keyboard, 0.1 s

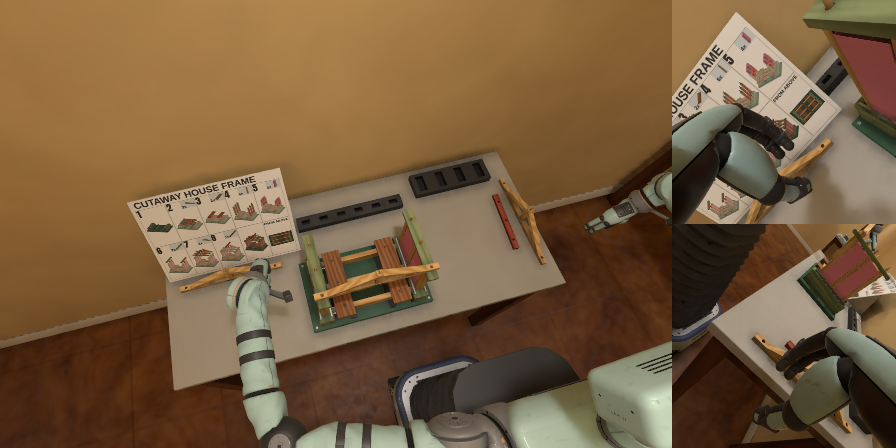R 757 1055 468, 0 100 -1, -97 -1 -24, 41, tips 13 12 105, 17 66 105, 4 66 105. L -198 980 296, 3 100 -3, 17 -4 -98, 31, tips 13 -17 104, 18 -61 106, 3 -62 105. Base. Camera 1175, -2 91 42, 100 2 0

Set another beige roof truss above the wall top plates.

B 13 24 0.0
